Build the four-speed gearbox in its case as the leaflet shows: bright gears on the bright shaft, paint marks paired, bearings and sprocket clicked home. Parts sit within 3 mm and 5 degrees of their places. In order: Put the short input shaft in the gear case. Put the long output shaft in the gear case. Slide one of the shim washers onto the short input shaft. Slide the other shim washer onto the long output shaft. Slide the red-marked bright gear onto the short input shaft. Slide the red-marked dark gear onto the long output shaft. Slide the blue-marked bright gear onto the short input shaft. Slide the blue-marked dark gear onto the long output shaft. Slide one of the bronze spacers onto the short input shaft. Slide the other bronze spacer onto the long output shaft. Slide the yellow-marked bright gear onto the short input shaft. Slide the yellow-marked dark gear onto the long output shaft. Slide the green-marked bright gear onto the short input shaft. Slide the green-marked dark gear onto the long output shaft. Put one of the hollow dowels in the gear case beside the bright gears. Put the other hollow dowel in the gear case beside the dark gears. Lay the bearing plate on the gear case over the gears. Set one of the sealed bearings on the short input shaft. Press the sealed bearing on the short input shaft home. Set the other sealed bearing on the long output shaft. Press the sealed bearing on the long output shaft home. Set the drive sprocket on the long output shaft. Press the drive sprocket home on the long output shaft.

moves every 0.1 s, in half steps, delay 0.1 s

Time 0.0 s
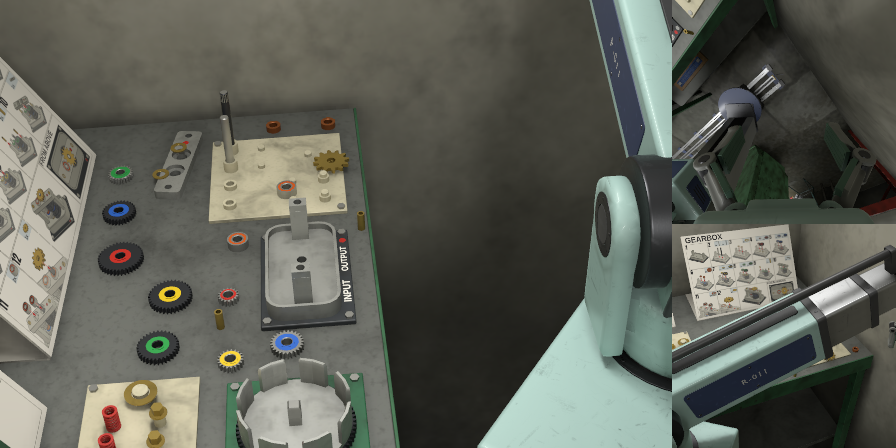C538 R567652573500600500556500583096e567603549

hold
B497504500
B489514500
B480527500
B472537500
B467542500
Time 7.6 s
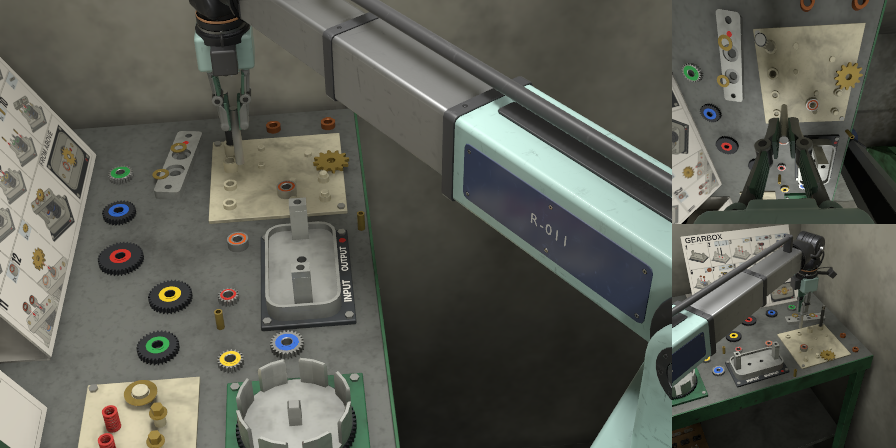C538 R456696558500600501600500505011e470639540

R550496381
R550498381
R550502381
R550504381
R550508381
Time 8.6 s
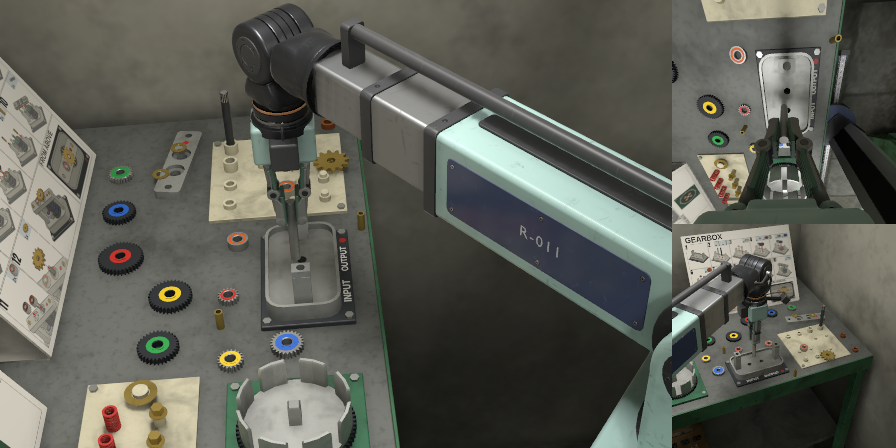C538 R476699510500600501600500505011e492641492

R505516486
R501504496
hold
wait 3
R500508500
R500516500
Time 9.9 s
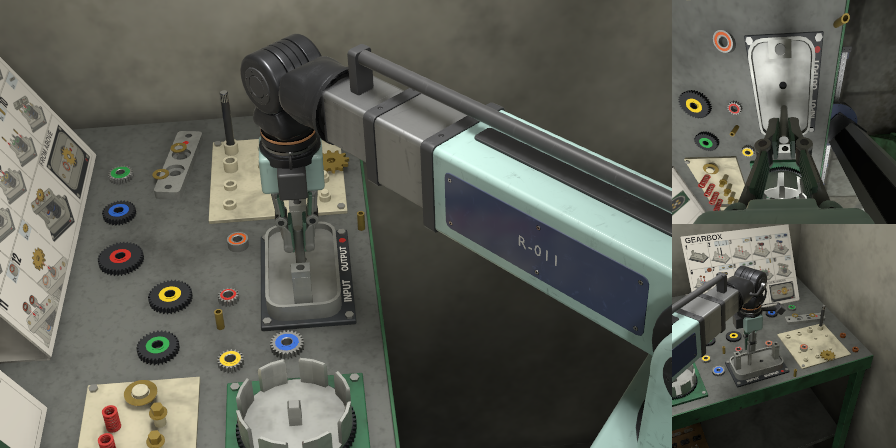C538 R477706507500600500600500505011e494648488

hold
R500502500
hold
hold
R500502500500500500513
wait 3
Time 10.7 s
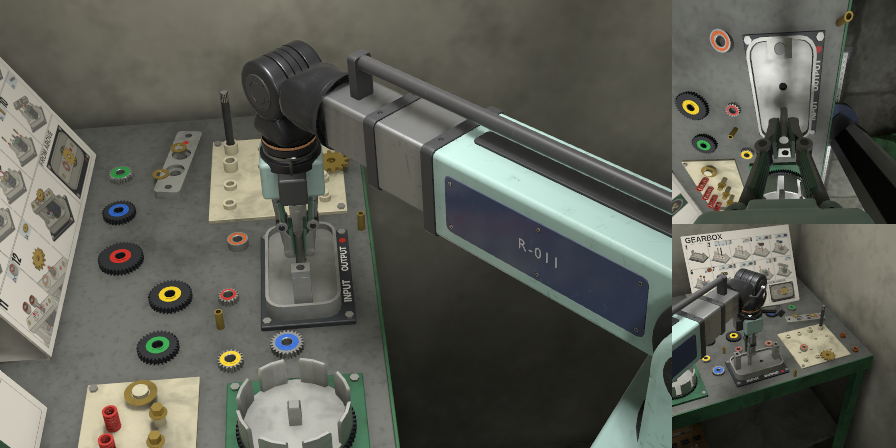C538 R477707507500600501600500505012e494649488

hold
hold
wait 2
R500470500
R497442503500500500511
R493418520
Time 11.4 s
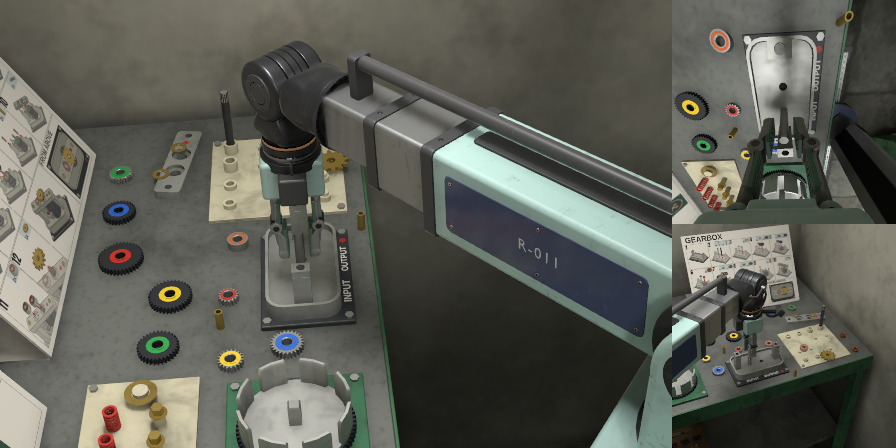C538 R477707507500600500600500505024e494648488

R485416541
R473428575
R462446606
R455462626
R451474633
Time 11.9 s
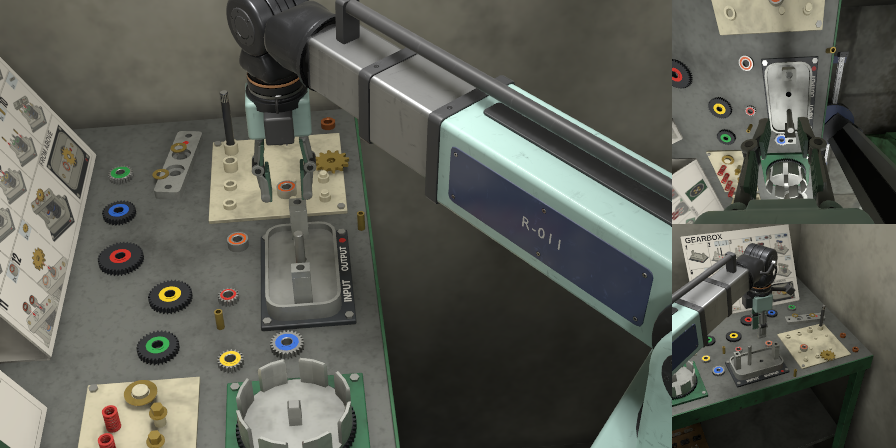C538 R473691517500600501600500505035e490635498

R451482633
R453488635
R451494636
R451498636
R451504636500500500500
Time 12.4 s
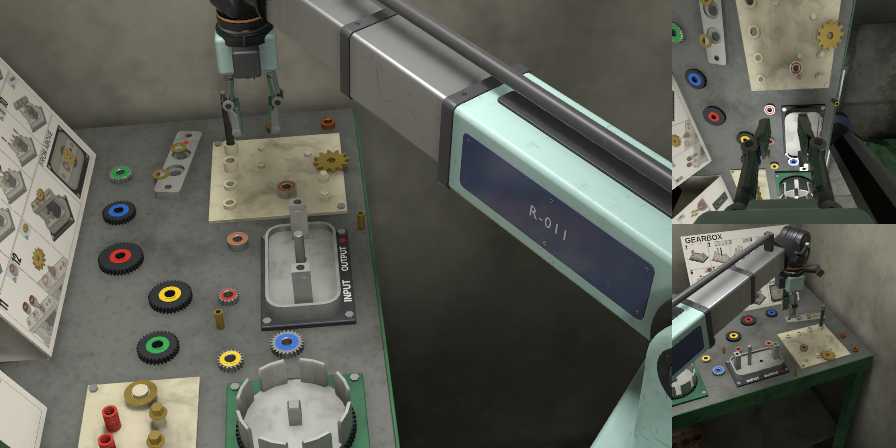C538 R463687546500600500600500505035e478631526

R451508633
R451514633
R454522627
R462532606
R472540577
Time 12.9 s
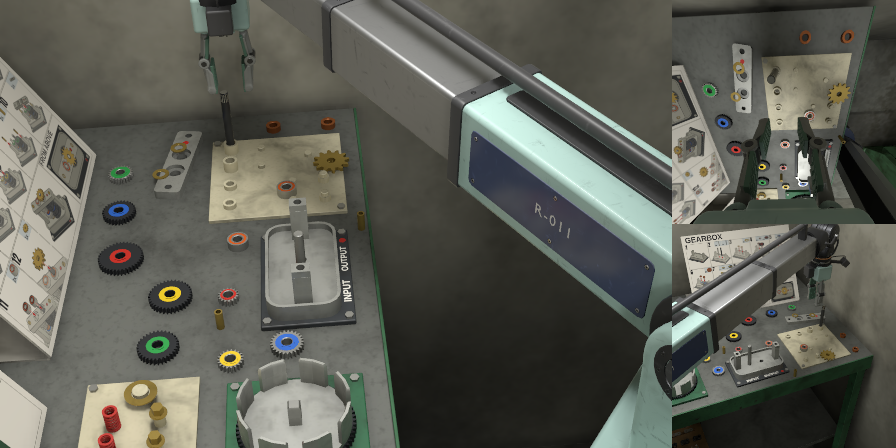C538 R453689574500600500600500505035e467633554

R484530542
R494518519
hold
hold
hold
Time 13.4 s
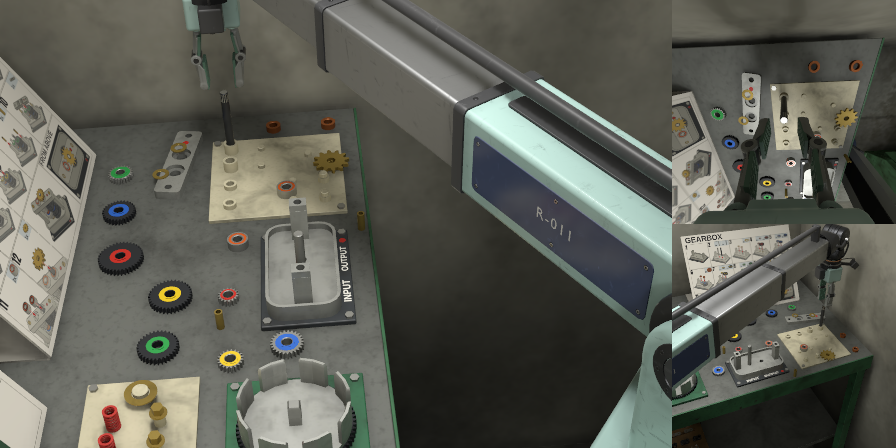C538 R449694585500600500600500505035e463638564

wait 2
R500518500
R500538500
R500554500
R500556500
R500540500
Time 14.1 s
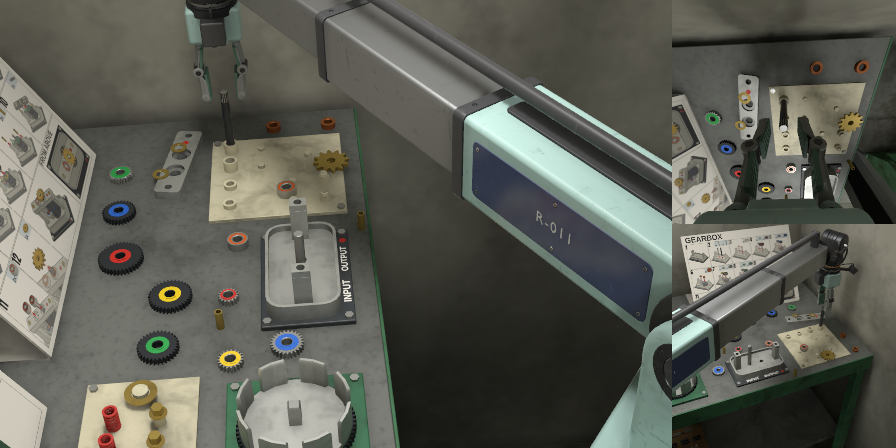C538 R449700585500600500600500505035e463642564

hold
hold
hold
R500502500500500500465
hold
R500500500
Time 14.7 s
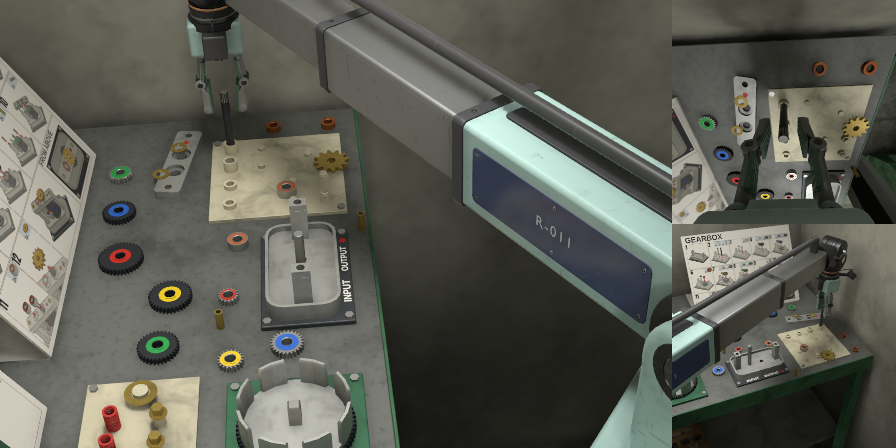C538 R449704585500600500600500505035e463647564

hold
hold
hold
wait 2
R500474500
R501446496
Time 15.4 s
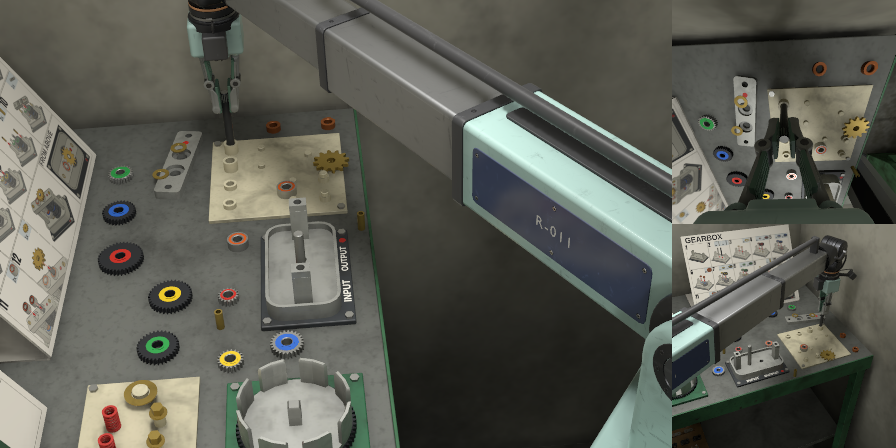C538 R449704585500600500600500505011e463647564

R507416483
R515404462
R526410435
R536424411
R543444394
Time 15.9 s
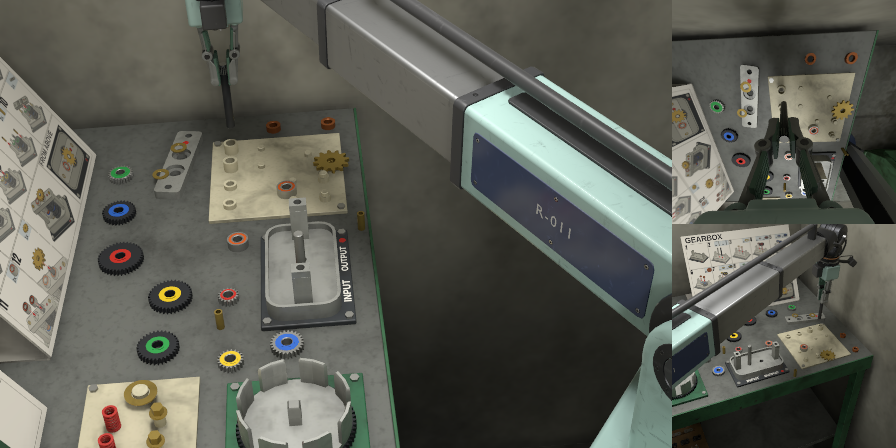C538 R451689579500600500600500505011e465633559

R547460384
R548474380
R549482378
R551492379
R551500379
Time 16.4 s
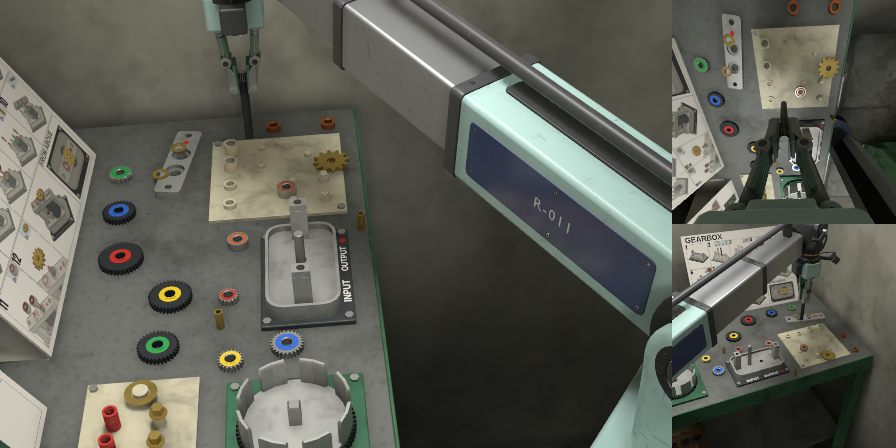C538 R461680555500600500600500505011e476626535

R549508378
R549516378
R548528382
R546542391
R535558413
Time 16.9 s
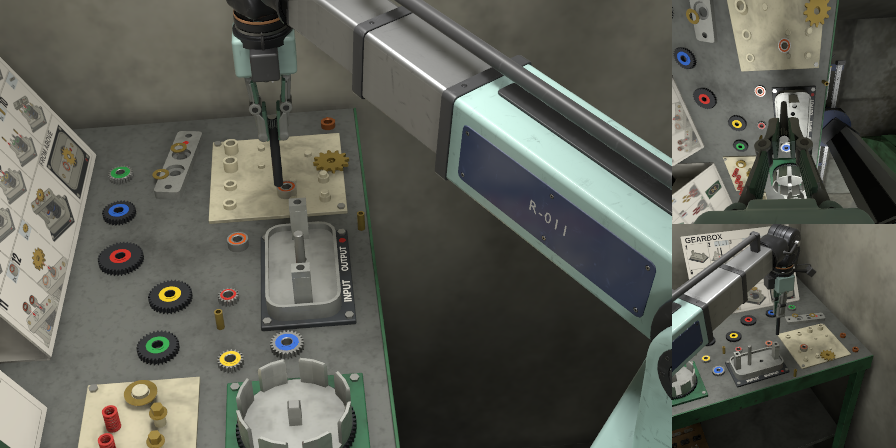C538 R472682530500600500600500505011e487628510

R525568439
R514570467
R506562487
R501540496
hold
